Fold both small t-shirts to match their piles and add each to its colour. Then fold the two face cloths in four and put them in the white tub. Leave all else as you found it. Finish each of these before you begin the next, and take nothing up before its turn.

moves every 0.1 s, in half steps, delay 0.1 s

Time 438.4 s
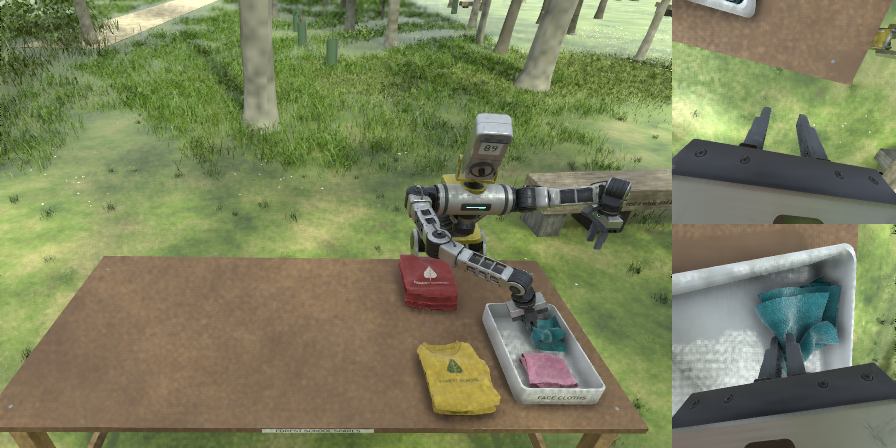C533 R672753491540592501592460502008e600704542 L732703544500600500498500600037e770680596

R484514499499500515500
R489508501499500510500
hold
R500502500
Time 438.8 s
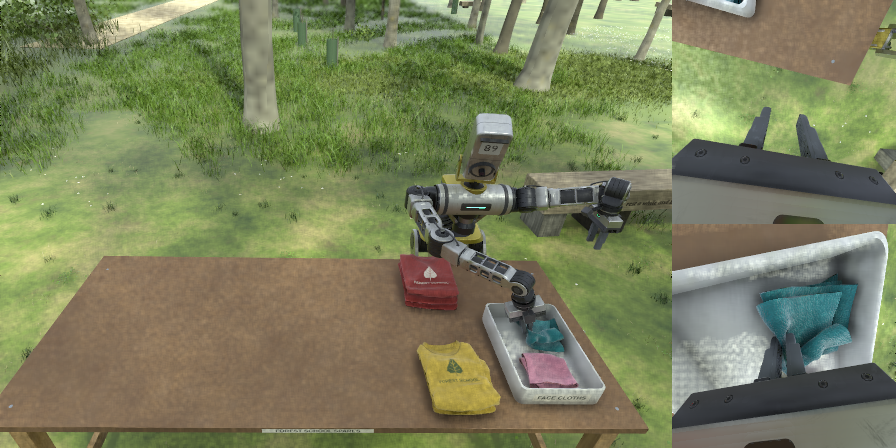C533 R670755491533594501594467502008e601703542 L732703544500600500498500600037e770680596

hold
hold
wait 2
R491500501500500506500
R483498501501500511519
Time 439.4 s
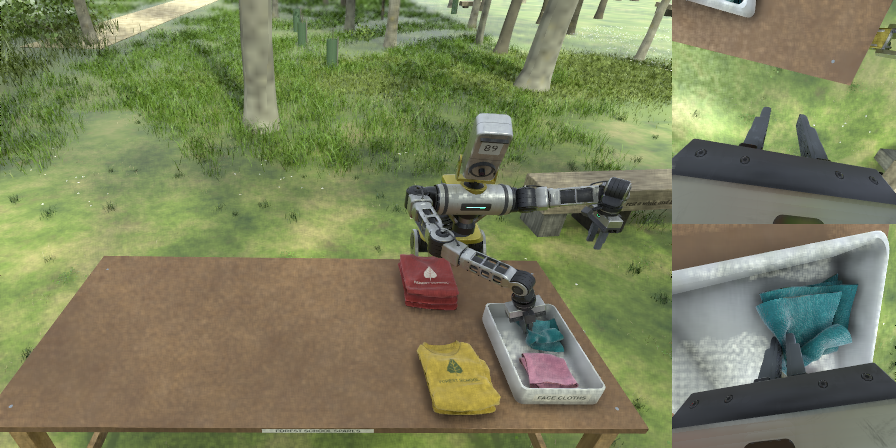C533 R669755492531595501595469502008e601703542 L732703544500600500498500600037e770680596

R483496501500500513500
R485496499499498510524
R483488501499498508500
R477480499499500508500
